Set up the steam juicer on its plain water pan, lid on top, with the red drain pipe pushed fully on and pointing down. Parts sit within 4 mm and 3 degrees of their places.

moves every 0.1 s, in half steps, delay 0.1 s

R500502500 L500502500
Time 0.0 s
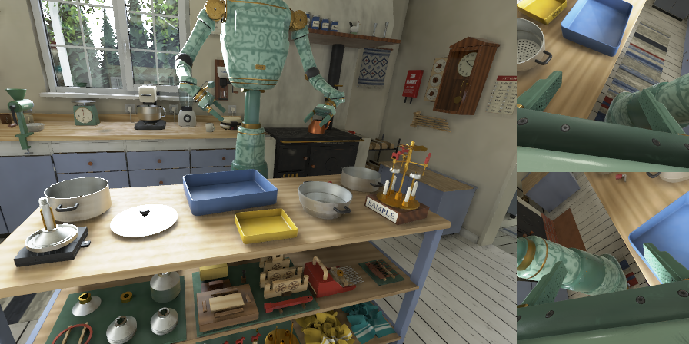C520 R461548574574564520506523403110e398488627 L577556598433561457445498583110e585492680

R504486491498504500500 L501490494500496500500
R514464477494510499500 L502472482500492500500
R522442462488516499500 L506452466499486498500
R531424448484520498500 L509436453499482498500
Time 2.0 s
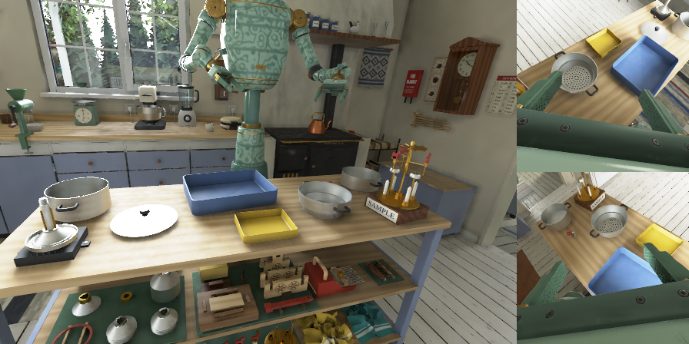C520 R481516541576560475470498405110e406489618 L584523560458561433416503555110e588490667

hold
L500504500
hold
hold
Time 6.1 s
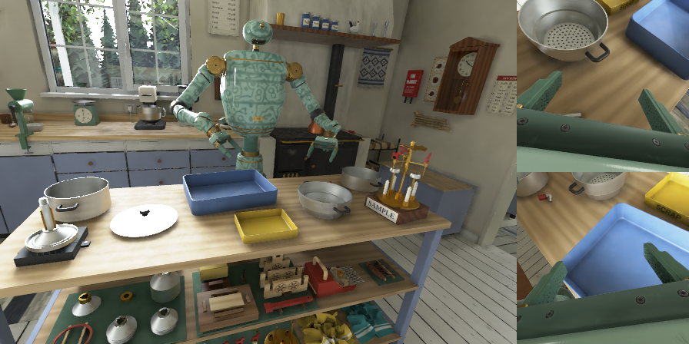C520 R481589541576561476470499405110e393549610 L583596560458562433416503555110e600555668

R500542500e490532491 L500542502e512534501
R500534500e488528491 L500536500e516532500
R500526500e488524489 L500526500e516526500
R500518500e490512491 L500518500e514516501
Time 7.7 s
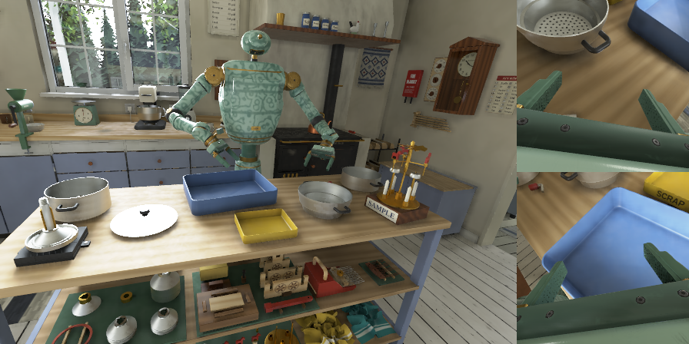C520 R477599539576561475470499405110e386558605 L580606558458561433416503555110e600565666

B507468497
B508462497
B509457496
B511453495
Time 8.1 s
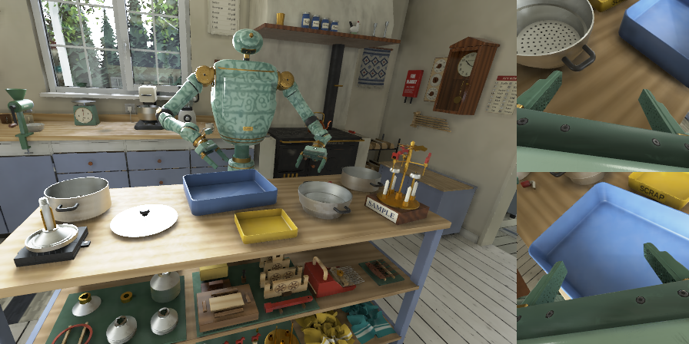C520 R464599532575561475469499405110e373558599 L566606550457561434417503556110e588565659

B512449494
B512445494
B512442494
B513439494
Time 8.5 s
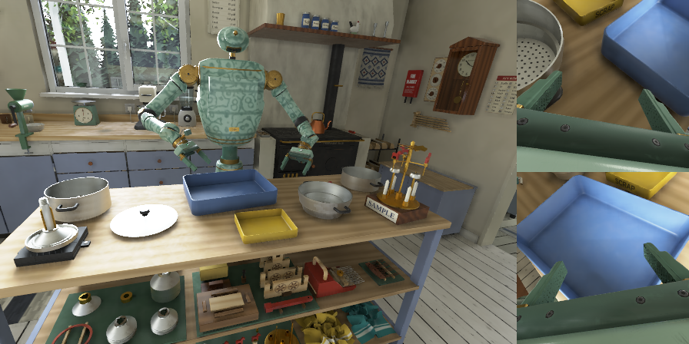C520 R442599522575561473468499405110e353558591 L545607538456561434418503557110e569565646

R498502500 B514436494
B514434494
B515433493
B515433493
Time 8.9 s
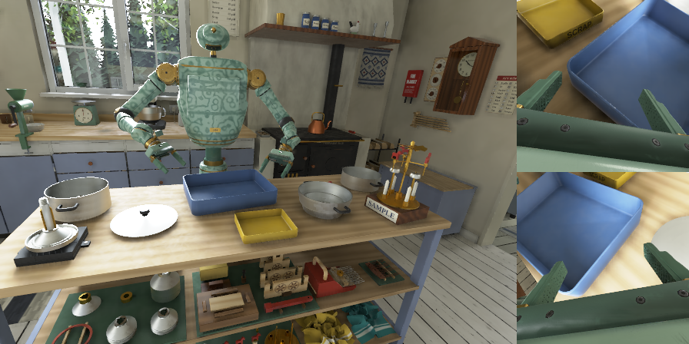C520 R414599510575561472466499406110e327558580 L518607524455562435419503558110e544565632

B515432493
B514432493
B514433493
B515434493
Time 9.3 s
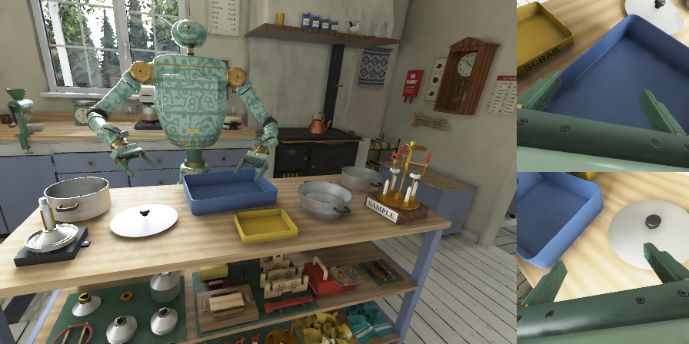C520 R385599497574561471464499407110e299558569 L489607509454562436420503560110e517565616

B514435494
B513437494
B513440494
B513443494
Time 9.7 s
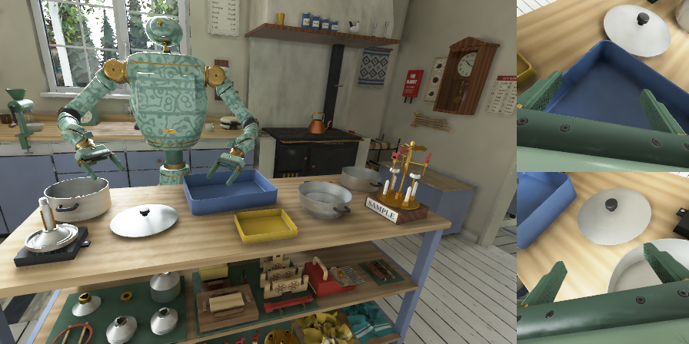C520 R356599485573561469462499407110e272558559 L460607496453562437421503562110e490565602

B512447494
B511451495
B510455496
B509459496
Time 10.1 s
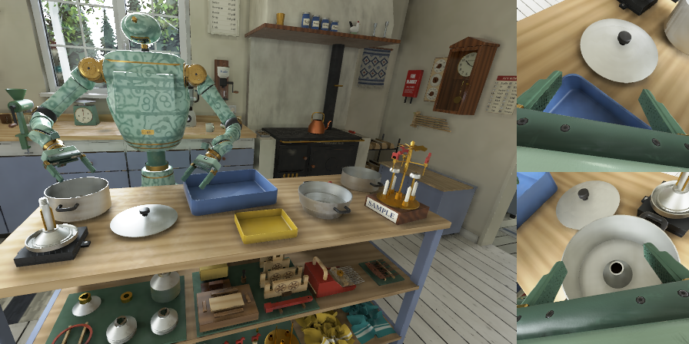C520 R332599476573560468460499408110e249558551 L436607484452562438422503563110e469565590

B508464496
B506470497
B505475497
B504480498
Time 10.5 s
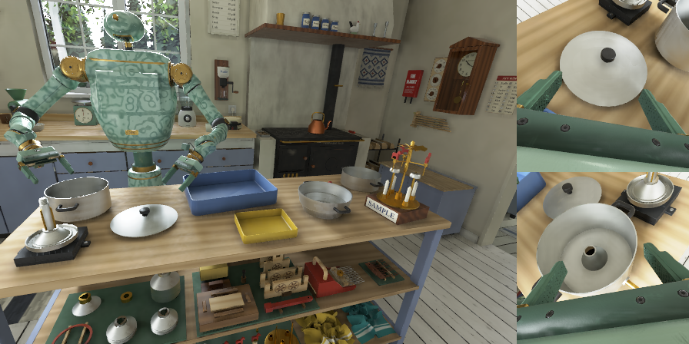C520 R316599470573560467459499409110e234558546 L420607477451562438423503564110e454565583

B503486499
B502492499
hold
hold
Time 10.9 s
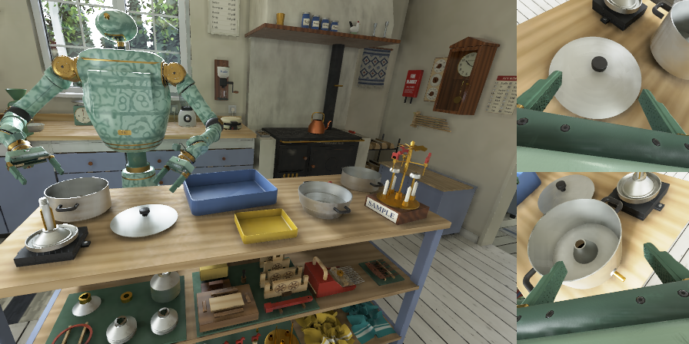C520 R309599468572560467459499409110e227558545 L413606475451562439423503564110e447565580

hold
hold
hold
L493510487502498500460
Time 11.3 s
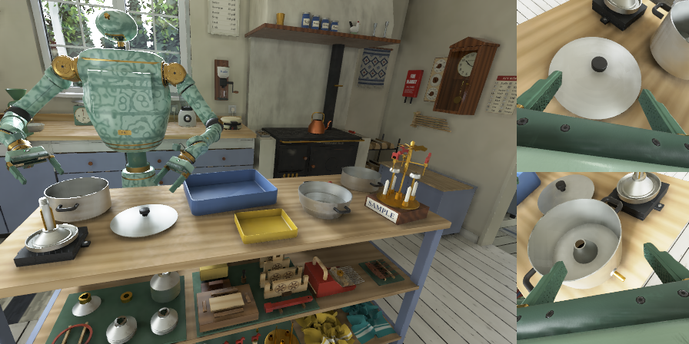C520 R309599468572561467459499409110e227558545 L414606475451562439423503564110e447565580

L487520474504494498500
L478526461506492499500
L473530457506492499500
L476526463506492499500
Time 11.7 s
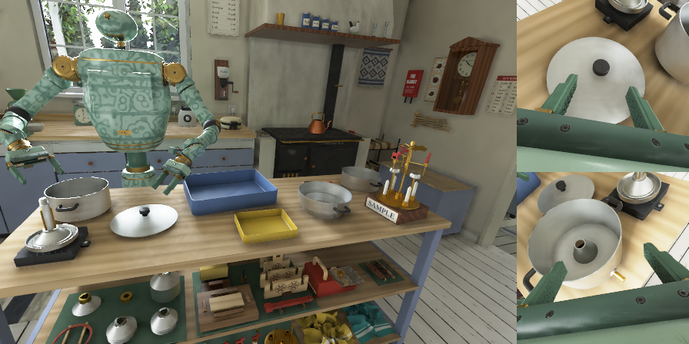C520 R309599468572561467459499409110e227558544 L411610470453563439421501562070e444566575

L483520476504494498500
L491512489
hold
hold
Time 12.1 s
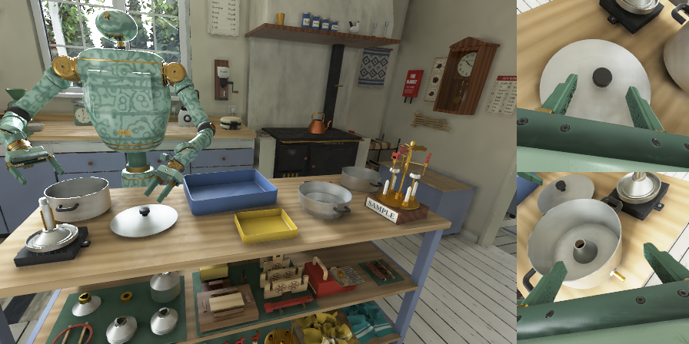C520 R309599468572561467459499409110e227558545 L407614464456566439419500559070e439568569

hold
L491518489
L483536476
L477546469
